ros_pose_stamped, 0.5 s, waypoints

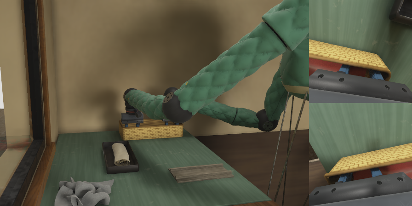R 702 -209 19, 0 0 -100, 78 62 0, 43. L 871 -78 19, 0 0 -100, 79 62 0, 43. Base. Camera 141 1219 467, 41 -89 -18, -91 -42 1
right_pose: {position: {x: 0.7019, y: -0.2090, z: 0.0192}, orientation: {x: 0.435, y: 0.901, z: 0.000, w: 0.001}}
right_gripper: {position: 0.0430}
left_pose: {position: {x: 0.8708, y: -0.0776, z: 0.0188}, orientation: {x: 0.437, y: 0.899, z: -0.001, w: 0.003}}
left_gripper: {position: 0.0434}
base: {forward: 0.0000, left: 0.0000, turn_left: 0.000}

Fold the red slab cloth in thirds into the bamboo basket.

right_pose: {position: {x: 0.7016, y: -0.2091, z: 0.0152}, orientation: {x: 0.438, y: 0.899, z: -0.002, w: -0.001}}
right_gripper: {position: 0.0363}
left_pose: {position: {x: 0.8704, y: -0.0776, z: 0.0143}, orientation: {x: 0.437, y: 0.899, z: 0.002, w: -0.001}}
left_gripper: {position: 0.0367}
base: {forward: 0.0000, left: -0.0003, turn_left: 0.000}
